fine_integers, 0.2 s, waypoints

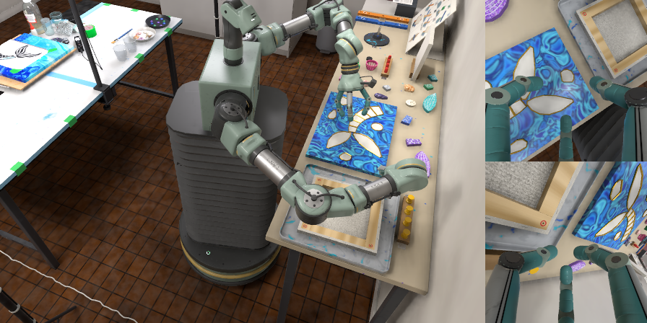R 584 -218 112, 5 60 -80, 19 78 60, 25, tips 0 -22 146, 17 10 146, -17 10 146. L 458 17 191, 22 -41 -89, -24 -90 36, 70, tips 0 43 147, 37 -22 147, -37 -22 147. Base. Camera 212 -1090 1074, -10 68 -73, 99 14 0
58433,-21779,11155,-3052,-29555,-9937,2530,0,-2186,14633,1734,1012,14568,-1725,1014,14569,45839,1706,19071,27011,-2756,3698,7009,0,4346,14680,3703,-2153,14666,-3701,-2156,14665,0,0,0

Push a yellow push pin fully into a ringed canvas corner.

60762,-20653,13104,-7026,-29750,-5865,3029,0,-2307,14691,2005,1180,14663,-1998,1178,14664,45821,1688,19075,27009,-2761,3701,7044,0,4425,14698,3719,-2195,14695,-3718,-2197,14694,-14,11,3
